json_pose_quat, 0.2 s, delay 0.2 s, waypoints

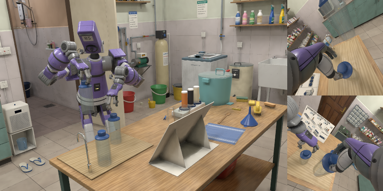R 585 -204 420, 0 0 -100, 94 34 0, 37, tips 15 21 124, 24 72 125, 6 73 125, -10 42 56. L 602 -56 247, 0 0 -100, -62 78 0, 63, tips 15 -8 125, 24 -85 126, 6 -86 126, -10 -40 66. Base. Camera 2045 -509 742, -87 40 -28, 43 90 -5
{"right": {"position": [0.585, -0.204, 0.420], "rotation": [0.002, 0.574, 0.819, -0.001], "gripper": 0.037, "thumb": [0.015, 0.021, 0.124], "index": [0.024, 0.072, 0.125], "middle": [0.006, 0.073, 0.125], "ring": [-0.010, 0.042, 0.056]}, "left": {"position": [0.602, -0.056, 0.247], "rotation": [0.001, -0.329, 0.944, -0.001], "gripper": 0.063, "thumb": [0.015, -0.008, 0.125], "index": [0.024, -0.085, 0.126], "middle": [0.006, -0.086, 0.126], "ring": [-0.010, -0.040, 0.066]}, "base": [0.000, 0.000, 0.000]}

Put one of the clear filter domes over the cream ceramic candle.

{"right": {"position": [0.585, -0.204, 0.421], "rotation": [0.002, 0.576, 0.817, -0.001], "gripper": 0.023, "thumb": [0.016, 0.038, 0.121], "index": [0.023, 0.064, 0.123], "middle": [0.006, 0.064, 0.122], "ring": [-0.010, 0.041, 0.057]}, "left": {"position": [0.602, -0.056, 0.222], "rotation": [0.000, -0.331, 0.944, -0.002], "gripper": 0.058, "thumb": [0.015, -0.013, 0.125], "index": [0.024, -0.083, 0.126], "middle": [0.006, -0.083, 0.126], "ring": [-0.010, -0.040, 0.065]}, "base": [0.000, 0.000, -0.001]}
